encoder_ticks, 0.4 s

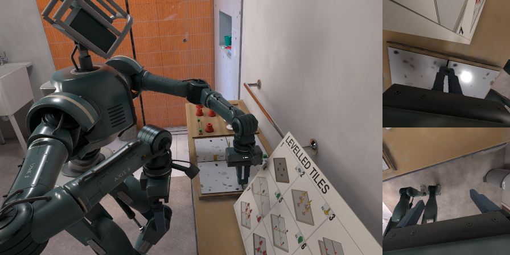R joints 64 75 -59 134 90 -99 48, 319 -286 128, -1 0 -100, 16 -99 0, 110. L joints 80 -2 -86 57 79 -88 -20, 529 -49 50, 0 -1 -100, -98 -20 0, 11. Torso joints 367. Base. Camera 494 -786 635, -16 87 -46, 99 15 -5
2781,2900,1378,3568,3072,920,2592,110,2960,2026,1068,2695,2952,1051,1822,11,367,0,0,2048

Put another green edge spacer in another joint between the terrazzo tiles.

2782,2900,1378,3568,3072,919,2592,110,2958,2023,1067,2691,2951,1053,1822,0,367,0,0,2048
